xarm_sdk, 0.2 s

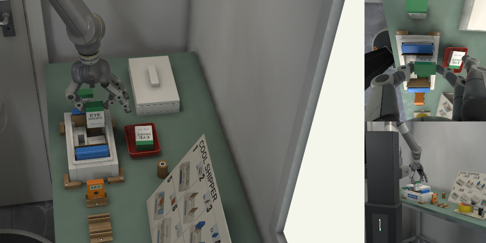R 434 -78 158, 3 -1 -100, 84 -54 3, 49, tips 0 -37 175, 30 96 176, 0 34 178, -30 97 175. Base. Camera -331 -1225 1394, 51 51 -69, 74 -67 4
arm.set_servo_cartesian([434.1, -78.3, 157.7, 178.4, -0.3, 57.1])
arm.set_gripper_position(272)
arm.move_thumb(0.0, -37.5, 175.5)
arm.move_index(30.3, 96.3, 175.6)
arm.move_middle(0.0, 34.5, 177.8)
arm.move_ring(-30.3, 96.5, 175.5)
base.move(0.0, 0.0, 0.0)

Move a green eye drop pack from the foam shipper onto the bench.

arm.set_servo_cartesian([436.3, -74.6, 192.7, 178.6, -0.1, 57.0])
arm.set_gripper_position(191)
arm.move_thumb(0.0, -29.0, 173.7)
arm.move_index(30.3, 94.1, 175.8)
arm.move_middle(0.0, 23.3, 175.2)
arm.move_ring(-30.3, 94.8, 176.0)
